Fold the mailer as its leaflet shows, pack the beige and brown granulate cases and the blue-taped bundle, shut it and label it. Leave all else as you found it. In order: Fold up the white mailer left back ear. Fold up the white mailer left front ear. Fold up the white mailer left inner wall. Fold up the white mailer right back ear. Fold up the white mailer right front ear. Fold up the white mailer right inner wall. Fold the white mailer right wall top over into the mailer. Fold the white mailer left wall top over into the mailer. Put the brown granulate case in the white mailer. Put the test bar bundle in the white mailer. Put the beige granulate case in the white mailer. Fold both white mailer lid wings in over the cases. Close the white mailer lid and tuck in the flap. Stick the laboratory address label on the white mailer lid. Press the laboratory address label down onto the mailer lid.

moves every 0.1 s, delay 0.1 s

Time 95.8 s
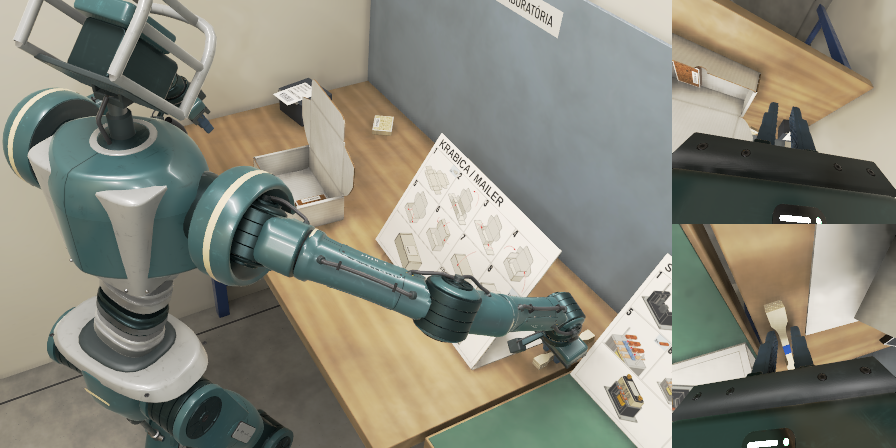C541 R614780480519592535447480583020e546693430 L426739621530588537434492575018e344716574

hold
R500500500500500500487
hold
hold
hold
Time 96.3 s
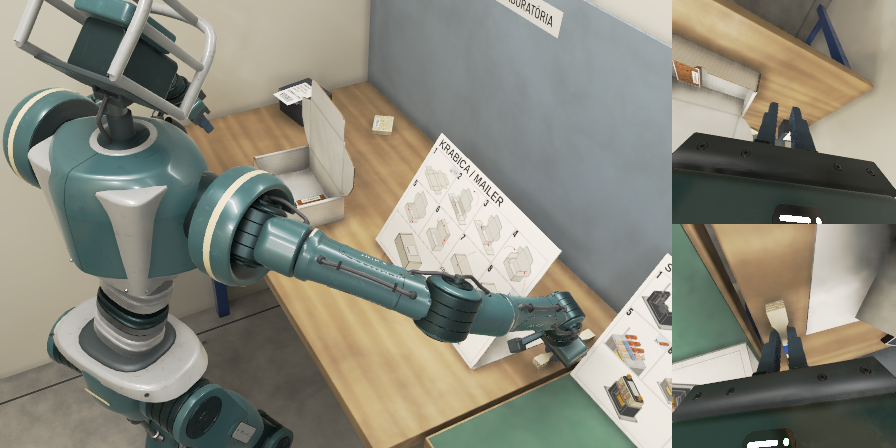C541 R614780480520592534448480583010e546693430 L426739621530588537434492575018e344716574

hold
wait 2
R499484496505500503500
R497466490510500505500
R491453482511500504500
R482452479508499504500
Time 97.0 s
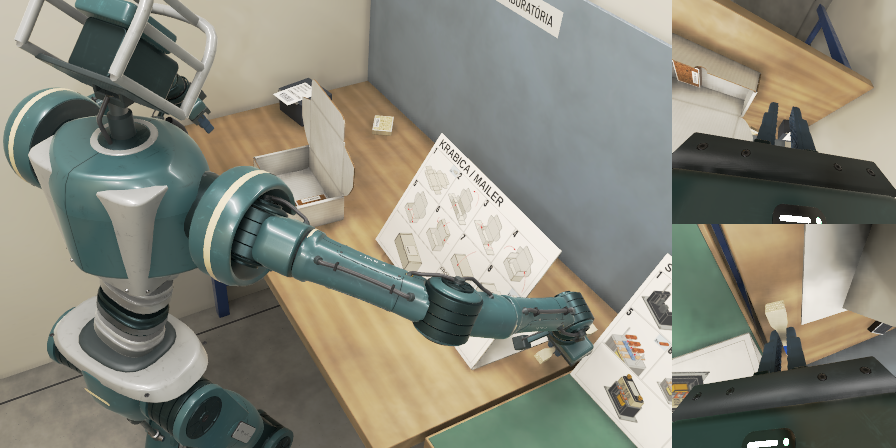C541 R613771478516589542449471581009e545689425 L426739621530588537434492575018e344716574

R468460475503500505500
R455470473498500507500e478462462
R448475472496500508500
R447475472497499508500
R447475475497497508500
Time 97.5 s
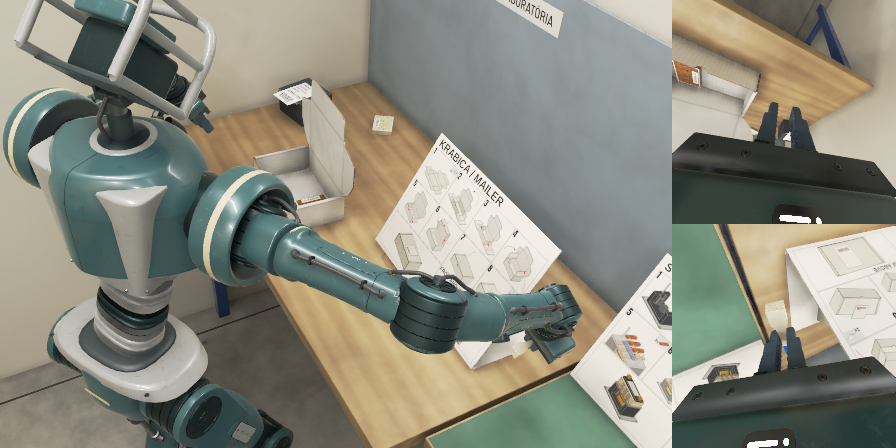C541 R592753464506590543452465581009e534670406 L426739621530588537434492575018e344716574

R447473482497495507500
R447468494497491506500
R449465508497488505500
R455464523498487504500
R461464533499486504500
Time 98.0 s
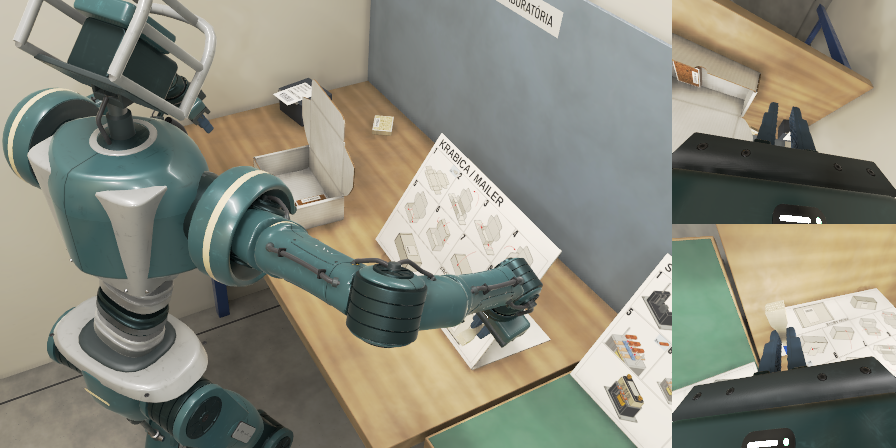C541 R565736460491592538445464575009e520654395 L426739621530588537434492575018e344716574

R464465540500486504500
R465468544500487503500
R465475548501487502500
R465483550501487502500
R465494552502486502500
